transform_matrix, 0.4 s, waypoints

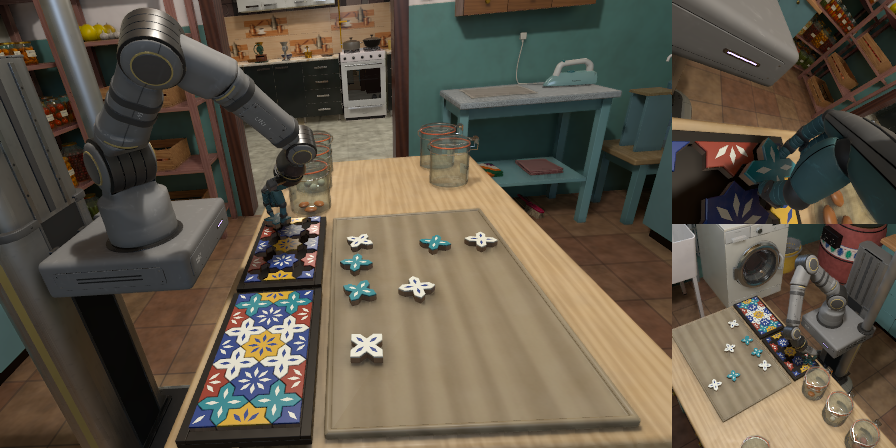R 310 135 827, 0 1 -100, -70 71 1, 16, tips 13 19 104, 13 59 105, 6 37 55. Base. Camera 491 -727 1223, -4 90 -44, 100 1 -8
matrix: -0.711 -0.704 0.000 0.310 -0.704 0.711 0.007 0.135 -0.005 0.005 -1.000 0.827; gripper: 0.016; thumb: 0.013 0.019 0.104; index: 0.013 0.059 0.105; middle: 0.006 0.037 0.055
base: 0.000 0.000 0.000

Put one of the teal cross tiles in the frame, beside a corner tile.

matrix: -0.711 -0.704 -0.001 0.310 -0.704 0.711 0.007 0.135 -0.005 0.005 -1.000 0.820; gripper: 0.001; thumb: 0.013 0.024 0.103; index: 0.013 0.055 0.104
base: 0.000 0.001 0.000
